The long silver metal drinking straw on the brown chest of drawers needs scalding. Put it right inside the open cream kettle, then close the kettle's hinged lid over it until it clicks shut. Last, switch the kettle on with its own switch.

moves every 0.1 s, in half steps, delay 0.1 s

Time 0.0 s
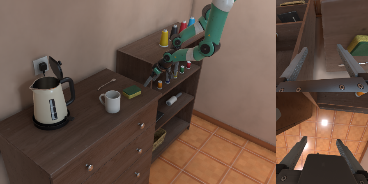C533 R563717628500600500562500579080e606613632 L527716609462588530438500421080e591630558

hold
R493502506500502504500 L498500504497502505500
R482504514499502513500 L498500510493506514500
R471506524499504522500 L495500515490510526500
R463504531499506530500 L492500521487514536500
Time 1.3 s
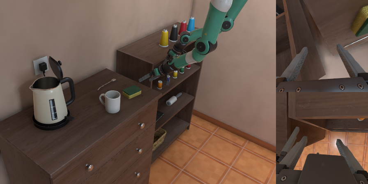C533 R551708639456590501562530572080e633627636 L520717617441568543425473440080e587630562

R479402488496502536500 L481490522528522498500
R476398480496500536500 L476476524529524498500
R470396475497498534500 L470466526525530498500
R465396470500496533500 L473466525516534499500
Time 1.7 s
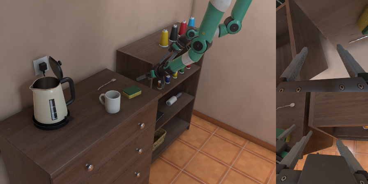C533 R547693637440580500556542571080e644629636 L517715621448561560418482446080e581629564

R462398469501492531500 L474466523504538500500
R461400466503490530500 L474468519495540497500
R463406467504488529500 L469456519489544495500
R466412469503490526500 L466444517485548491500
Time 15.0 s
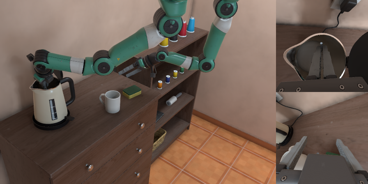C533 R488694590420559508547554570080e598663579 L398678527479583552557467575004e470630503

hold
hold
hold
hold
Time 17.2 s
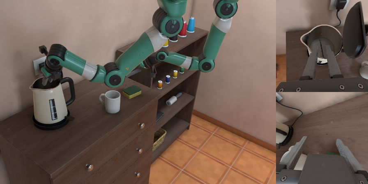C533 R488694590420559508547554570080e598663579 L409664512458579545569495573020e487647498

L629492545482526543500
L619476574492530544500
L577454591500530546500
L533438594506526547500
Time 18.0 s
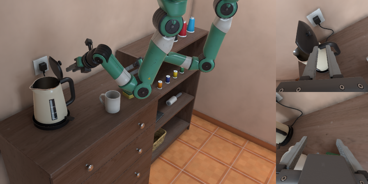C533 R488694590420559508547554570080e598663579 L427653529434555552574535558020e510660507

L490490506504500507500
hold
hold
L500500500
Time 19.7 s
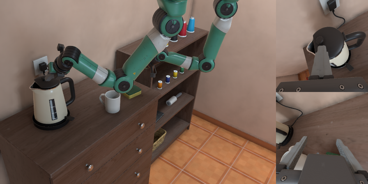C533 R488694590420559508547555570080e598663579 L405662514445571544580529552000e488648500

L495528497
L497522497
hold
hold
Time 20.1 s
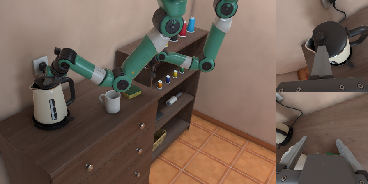C533 R488694590420559508547554570080e598663579 L404666513447573542581528552000e488648500

hold
L497502497
L499488496
L512472485499498496500
L530462473500498494500
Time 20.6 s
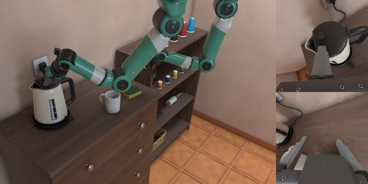C533 R488694591420559508547554570080e598663579 L404665513447574542581528552000e487647499

L560486462503498488500
L582526458507496483500
L584576471508496477500
L575610489509494475500
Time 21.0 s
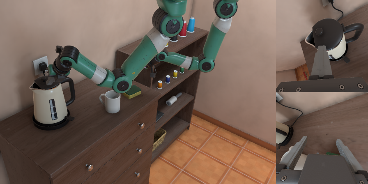C533 R487694590420559508547555570080e598663579 L410663508450576542581524553000e489648497

L561630512508494477500
L553640527508494477500
L549644534508494479500
L544642535506494479500
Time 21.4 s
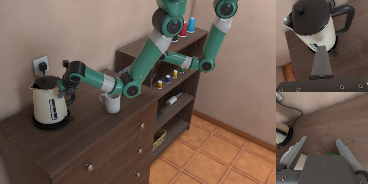C533 R488694590420559508547554570080e598663579 L422683509459579545582509557000e500655500

L536632526505494483500
L526616519503494488500
L514592508
L507572504
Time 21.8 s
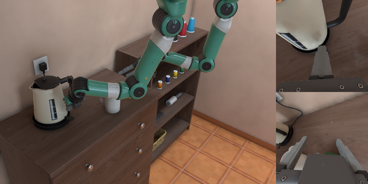C533 R488694590420559508547554570080e598663579 L427703513465581546580500560000e505658503

L502552501
L500538500498500499500
L500528500
L500520500
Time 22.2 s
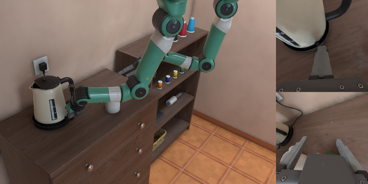C533 R488694590420559508547554570080e598663579 L428711513465581546580500560000e506658503

L500514500
hold
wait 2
L509484496500500500540
L521462491500500500540
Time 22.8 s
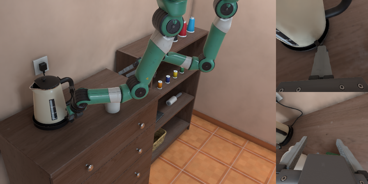C533 R488694590420559508547554570080e598663579 L428713513465582546580500560000e506658503

L545442481500500500540
L566432470500500500540
L582440464501500498540
L589450462501500498540
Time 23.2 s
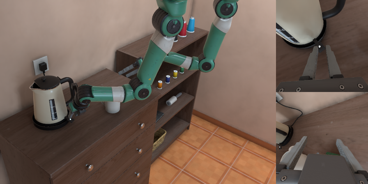C533 R488694590420559508547554570080e598663579 L434705510465582546580501560035e512660503

L582464466501500498538
L569474473
L546484481
L525492490
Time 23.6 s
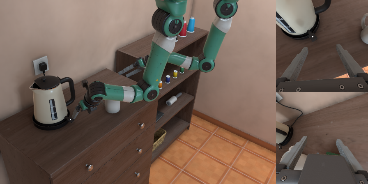C533 R488694590420559508547554570080e598663579 L446699505465582546580500560080e519662504

hold
hold
hold
hold
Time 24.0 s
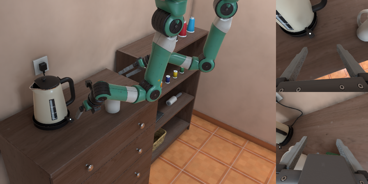C533 R488694590420559508547554570080e598663579 L448699504466582546580500560080e519662505

hold
hold
hold
hold
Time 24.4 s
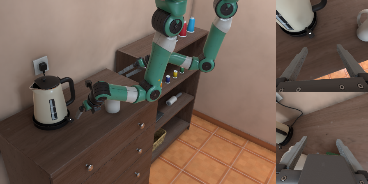C533 R488694590420559508547554570080e598663579 L448699504466582546580500560080e519662505

hold
hold
hold
hold
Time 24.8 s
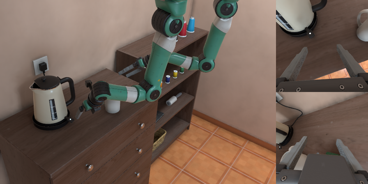C533 R488694590420559508547554570080e598663579 L448699504466582546580500560080e519662505

done
